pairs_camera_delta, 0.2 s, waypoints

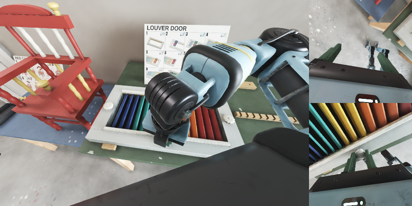R 30 124 343, 1 64 77, 93 28 -25, 28. L -397 125 201, 0 63 77, 96 -21 18, 110. Base. Camera 1263, 0 -63 -77

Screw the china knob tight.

R: position x=+0 y=-1 z=+0 rotation rx=+0.5 ry=+6.6 rz=+7.3 grip=-28 | L: position x=+0 y=+0 z=+0 | base forward=+0 left=+0 turn_left=+0.0
